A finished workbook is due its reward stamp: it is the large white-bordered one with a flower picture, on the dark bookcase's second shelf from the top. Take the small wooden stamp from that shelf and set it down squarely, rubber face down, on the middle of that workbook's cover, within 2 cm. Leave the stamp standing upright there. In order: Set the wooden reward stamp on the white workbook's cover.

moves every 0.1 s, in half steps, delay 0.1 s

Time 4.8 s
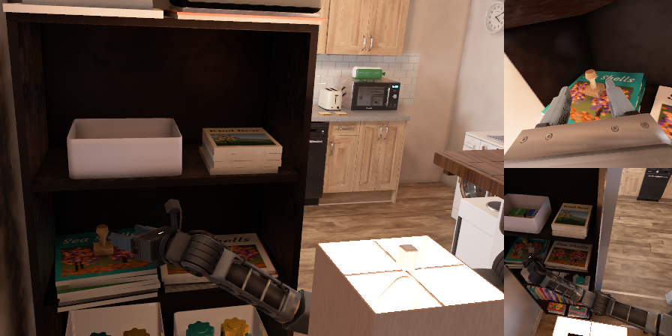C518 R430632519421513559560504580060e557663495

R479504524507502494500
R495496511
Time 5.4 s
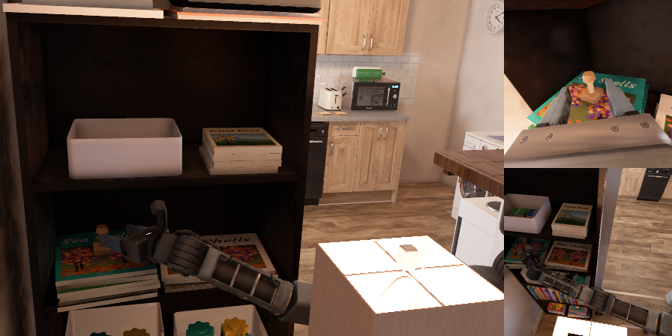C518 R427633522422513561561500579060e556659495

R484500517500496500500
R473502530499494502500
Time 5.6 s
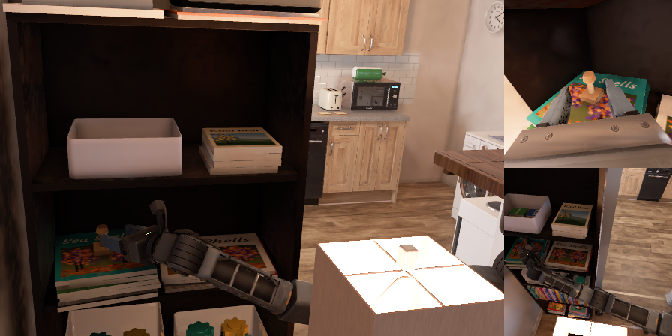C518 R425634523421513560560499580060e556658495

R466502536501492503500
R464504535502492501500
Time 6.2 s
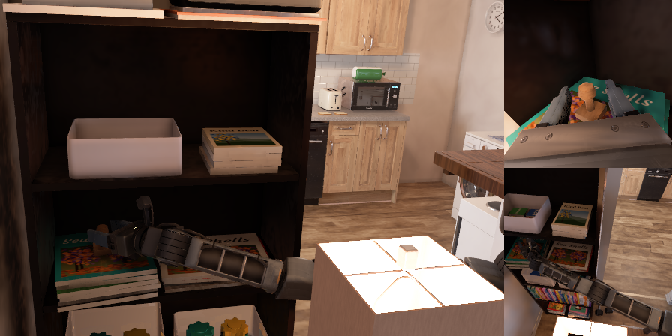C518 R414635532417512554555500584060e553642498

R499496502
R503494499500498500500
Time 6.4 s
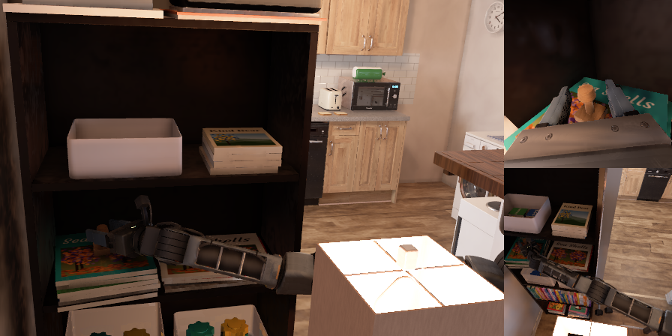C518 R413635532417512554554500584060e552637497

hold
hold
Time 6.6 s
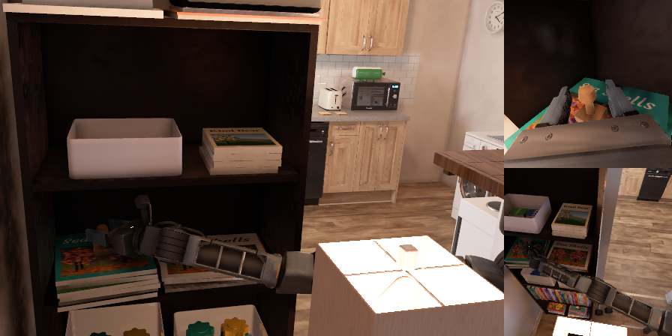C518 R413635532416512553554500584060e552637497

R504496500
hold
R504496500500500500460
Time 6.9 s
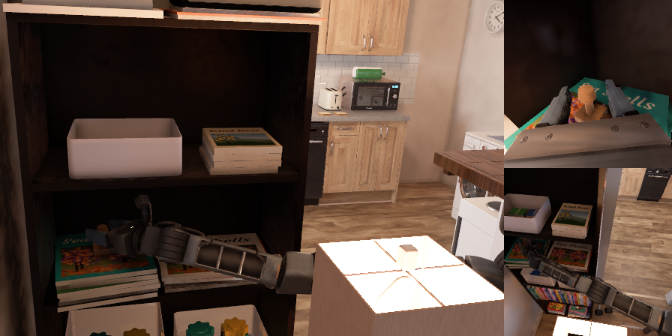C518 R413635532416512553553500584060e552638498

R504496500500500500460
R504496500500500500460
hold
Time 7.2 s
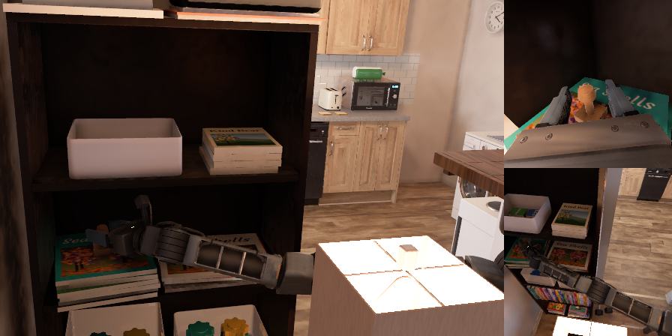C518 R414635532416512553554500584060e552638498

hold
R504494500499500502460
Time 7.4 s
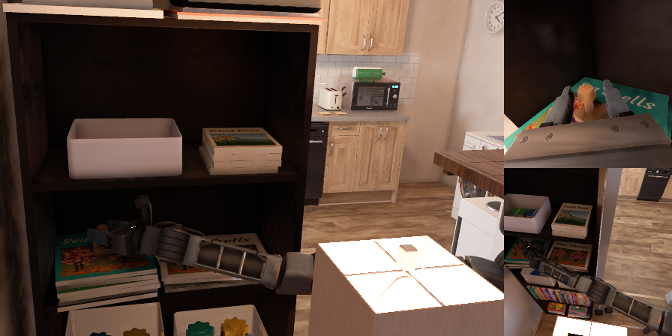C518 R414635532416513553554500584047e552638498

R504494500499500502460
R504496500500500500467
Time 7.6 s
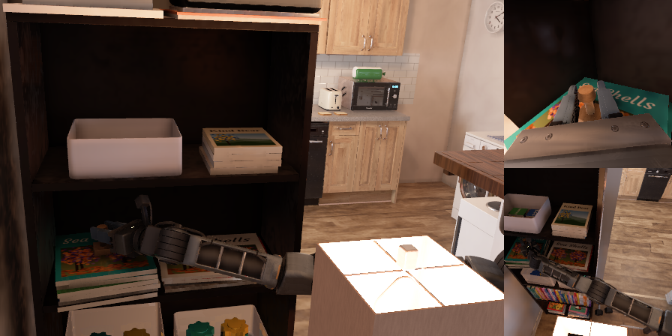C518 R414635532416512553554500584029e553639498

hold
hold
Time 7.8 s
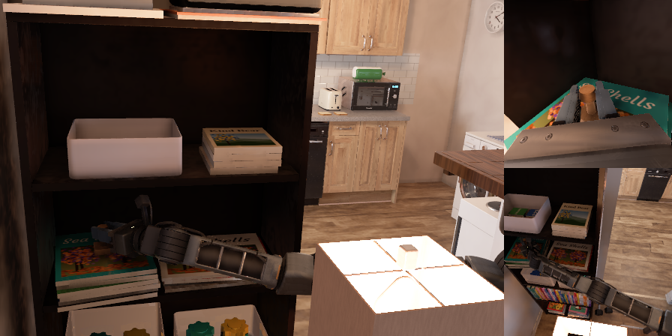C518 R414635532416512553553500584028e552639498

R506494500
R517488500
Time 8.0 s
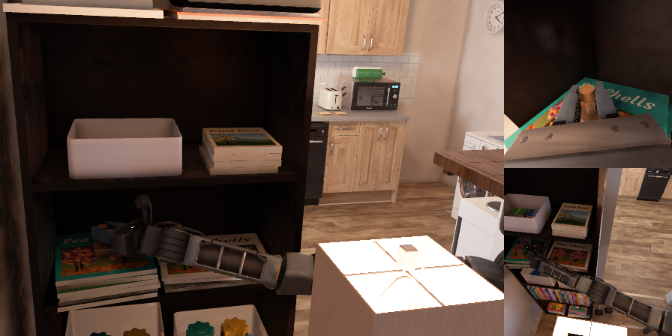C518 R414635532416512553553500584028e552639498

R532484500499502502500
R552488506499504502500
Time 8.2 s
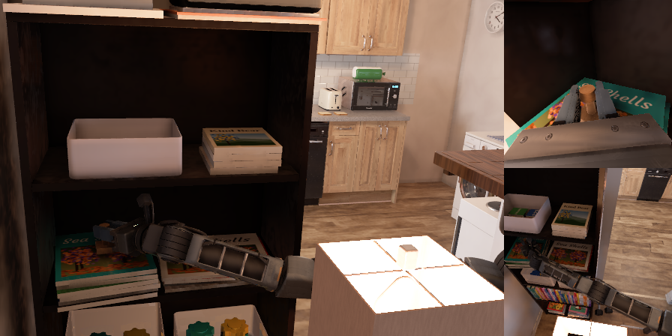C518 R416634532416513553554500584028e553642499

R570492509500506500500e524600514
R589494515500506500500e533606514
